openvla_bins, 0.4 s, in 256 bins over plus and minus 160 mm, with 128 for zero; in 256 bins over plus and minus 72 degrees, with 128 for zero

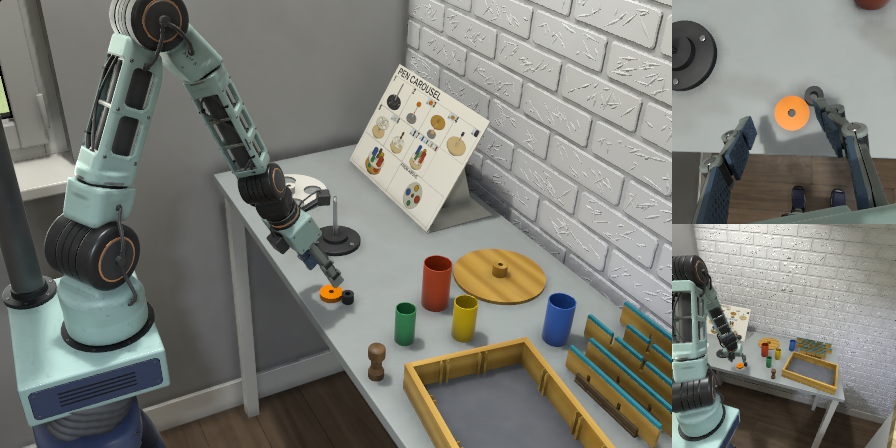R -28 93 1520, 37 59 72, 64 40 -66, 71. Base. Camera 958, 0 -85 -53

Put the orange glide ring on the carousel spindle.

128 127 129 128 137 134 131 128 128 128
